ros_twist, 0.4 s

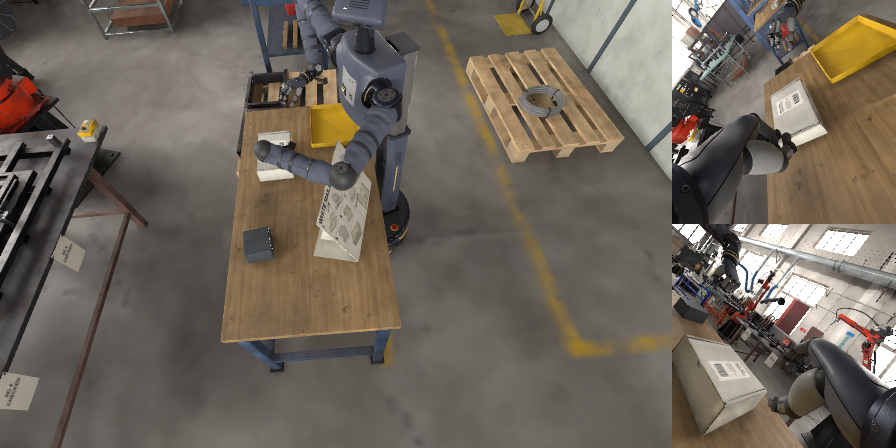R 316 -296 198, 64 25 -73, 67 27 69, 48, tips 14 16 125, 24 78 126, 6 78 125, -10 41 66, -21 39 60. L 503 83 222, 0 0 -100, 14 99 0, 0, tips 35 -65 103, 20 -42 64, 5 -40 64, -10 -37 59, -22 -38 54. Base. Camera 591 1082 1280, -17 -50 -85, -92 40 -6

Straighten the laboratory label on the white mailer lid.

right_twist: {linear: {x: -0.041, y: -0.045, z: 0.052}, angular: {x: 0.00, y: 0.06, z: 0.10}}
right_gripper: {position: 0.060}
right_thumb: {thumb_x: 0.002, thumb_y: -0.013, thumb_z: 0.000}
right_index: {index_x: 0.000, index_y: 0.013, index_z: 0.000}
right_middle: {middle_x: 0.000, middle_y: 0.013, middle_z: 0.000}
right_ring: {ring_x: 0.000, ring_y: 0.000, ring_z: 0.000}
right_little: {little_x: 0.000, little_y: 0.000, little_z: 0.000}
left_twist: {linear: {x: 0.001, y: 0.002, z: 0.002}, angular: {x: 0.00, y: 0.00, z: 0.00}}
left_gripper: {position: 0.000}
left_thumb: {thumb_x: 0.000, thumb_y: 0.000, thumb_z: 0.000}
left_index: {index_x: 0.000, index_y: 0.000, index_z: 0.000}
left_middle: {middle_x: 0.000, middle_y: 0.000, middle_z: 0.000}
left_ring: {ring_x: 0.000, ring_y: 0.000, ring_z: 0.000}
left_little: {little_x: 0.000, little_y: 0.000, little_z: 0.000}
cmd_vel: {linear: {x: 0.000, y: 0.000}, angular: {z: 0.000}}
